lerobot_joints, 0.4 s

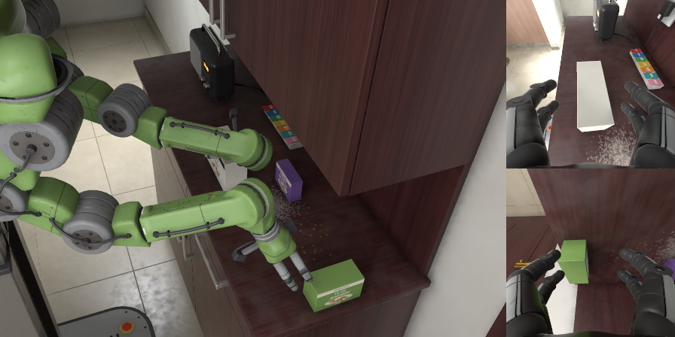R joints 22 -36 80 65 157 103 38, 508 -326 992, 42 0 -91, 0 100 0, 87, tips 18 -52 147, 18 51 147, -18 51 147, -18 -51 147. L joints -40 15 56 21 54 165 -55, 502 65 1036, 9 81 -57, 99 -10 0, 101, tips 18 59 147, 18 -58 146, -18 -58 146, -18 58 146. Torso joints 805. Camera 132 -980 1942, 29 69 -67, 93 -37 3
{"right_j1.pos": 21.6, "right_j2.pos": -36.2, "right_j3.pos": 79.7, "right_j4.pos": 65.1, "right_j5.pos": 156.8, "right_j6.pos": 102.6, "right_j7.pos": 37.5, "right_grip.pos": 69, "right_thumb_x.pos": 18.4, "right_thumb_y.pos": -51.8, "right_thumb_z.pos": 146.8, "right_index_x.pos": 18.4, "right_index_y.pos": 51.4, "right_index_z.pos": 146.8, "right_middle_x.pos": -18.4, "right_middle_y.pos": 51.4, "right_middle_z.pos": 146.8, "right_ring_x.pos": -18.4, "right_ring_y.pos": -51.4, "right_ring_z.pos": 146.8, "left_j1.pos": -40.1, "left_j2.pos": 15.2, "left_j3.pos": 56.0, "left_j4.pos": 20.5, "left_j5.pos": 54.2, "left_j6.pos": 165.1, "left_j7.pos": -55.4, "left_grip.pos": 80, "left_thumb_x.pos": 18.4, "left_thumb_y.pos": 58.7, "left_thumb_z.pos": 146.7, "left_index_x.pos": 18.4, "left_index_y.pos": -58.5, "left_index_z.pos": 146.4, "left_middle_x.pos": -18.4, "left_middle_y.pos": -58.5, "left_middle_z.pos": 146.4, "left_ring_x.pos": -18.4, "left_ring_y.pos": 58.5, "left_ring_z.pos": 146.4, "t1.pos": 804.5}

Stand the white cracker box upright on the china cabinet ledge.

{"right_j1.pos": 22.2, "right_j2.pos": -29.4, "right_j3.pos": 79.0, "right_j4.pos": 59.5, "right_j5.pos": 156.8, "right_j6.pos": 103.7, "right_j7.pos": 36.1, "right_grip.pos": 69, "right_thumb_x.pos": 18.4, "right_thumb_y.pos": -51.6, "right_thumb_z.pos": 146.8, "right_index_x.pos": 18.4, "right_index_y.pos": 51.8, "right_index_z.pos": 146.8, "right_middle_x.pos": -18.4, "right_middle_y.pos": 51.8, "right_middle_z.pos": 146.8, "right_ring_x.pos": -18.4, "right_ring_y.pos": -51.7, "right_ring_z.pos": 146.8, "left_j1.pos": -38.4, "left_j2.pos": 17.3, "left_j3.pos": 54.1, "left_j4.pos": 18.7, "left_j5.pos": 59.4, "left_j6.pos": 162.3, "left_j7.pos": -49.9, "left_grip.pos": 73, "left_thumb_x.pos": 18.4, "left_thumb_y.pos": 53.7, "left_thumb_z.pos": 146.7, "left_index_x.pos": 18.4, "left_index_y.pos": -53.5, "left_index_z.pos": 147.4, "left_middle_x.pos": -18.4, "left_middle_y.pos": -53.5, "left_middle_z.pos": 147.4, "left_ring_x.pos": -18.4, "left_ring_y.pos": 53.5, "left_ring_z.pos": 147.4, "t1.pos": 804.6}
